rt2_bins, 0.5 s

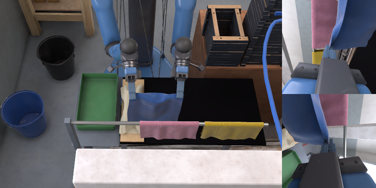R 614 -43 318, 88 9 -46, 46 5 89, 6. L 608 163 324, 89 -8 -45, -45 4 -89, 2. Base. Camera 1361 -18 1542, -53 1 -85, 0 100 1

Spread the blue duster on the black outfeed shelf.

0 152 187 121 128 133 140 239 153 187 120 127 133 133 255 128 128 128
